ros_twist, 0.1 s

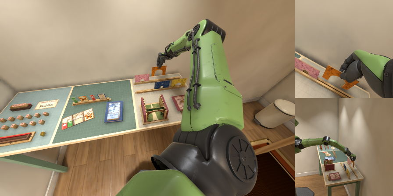R 576 -622 151, 15 7 -99, 85 -52 9, 0, tips 15 40 124, 24 52 125, 5 52 125, -10 43 55. Base. Head -43 49. Camera 107 -54 613, 48 -45 -76, -68 -73 0

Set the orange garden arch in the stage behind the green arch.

twist: {linear: {x: -0.004, y: 0.004, z: 0.097}, angular: {x: 0.00, y: 0.00, z: 0.00}}
gripper: {position: 0.000}
thumb: {thumb_x: 0.000, thumb_y: 0.000, thumb_z: 0.000}
index: {index_x: 0.000, index_y: 0.000, index_z: 0.000}
middle: {middle_x: 0.000, middle_y: 0.000, middle_z: 0.000}
ring: {ring_x: 0.000, ring_y: 0.000, ring_z: 0.000}
cmd_vel: {linear: {x: 0.000, y: 0.000}, angular: {z: 0.00}}
head: {pan: 0.00, tilt: 0.00}
